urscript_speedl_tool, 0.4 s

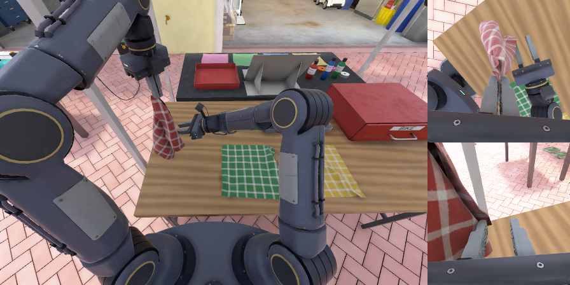R -154 516 487, -91 38 19, 21 0 98, 30. L -173 285 418, 0 100 0, 61 0 79, 3. Base. Head 0 52. Camera 692, 0 78 62, 100 0 0

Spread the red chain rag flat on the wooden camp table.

speedl(in_tool([0.000, 0.002, 0.006, 0.25, 0.00, -0.10]), a=5) # right
rq_move(185) # right
speedl(in_tool([0.000, 0.000, 0.000, 0.00, 0.00, 0.00]), a=5) # left
rq_move(255) # left
set_base([0.000, 0.000, 0.000])
set_head([0.00, 0.00])
